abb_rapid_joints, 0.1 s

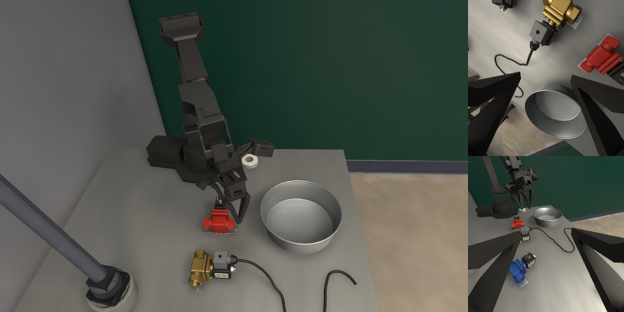R joints 39 -19 139 106 40 53, 273 -140 229, 21 95 -24, 98 -19 8, 66. L joints 60 -13 120 -4 54 99, 242 176 153, 21 -26 -94, -57 75 -33, 66. Camera 395 -234 698, -24 71 -66, 96 25 -8
T_ROB_R: MoveAbsJ [38.5,-18.6,139.2,106.1,39.7,53.4], vmax, fine, tool0;
T_ROB_R: g_MoveTo 66.0;
T_ROB_L: MoveAbsJ [60.0,-12.6,119.8,-3.7,53.7,99.2], vmax, fine, tool0;
T_ROB_L: g_MoveTo 66.0;

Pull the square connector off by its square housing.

T_ROB_L: MoveAbsJ [65.0,-4.4,112.5,-8.7,60.1,97.0], vmax, fine, tool0;
